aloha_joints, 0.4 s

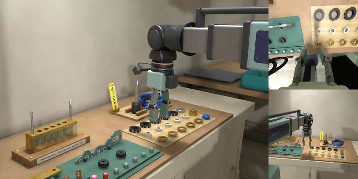R joints 16 87 76 68 0 -87 -14, 629 -169 95, 0 1 -100, -5 -100 -1, 40. Torso joints 600. Base. Camera 159 579 412, 58 -77 -27, -79 -61 4
[0.286, 1.513, 0.076, 0.068, 0.006, -1.514, -0.239, 0.42, 0.600, 0.000, 0.000, 0.000]

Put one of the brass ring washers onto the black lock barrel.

[0.327, 1.449, 0.080, 0.073, 0.001, -1.447, -0.280, 0.42, 0.600, 0.000, 0.000, 0.000]
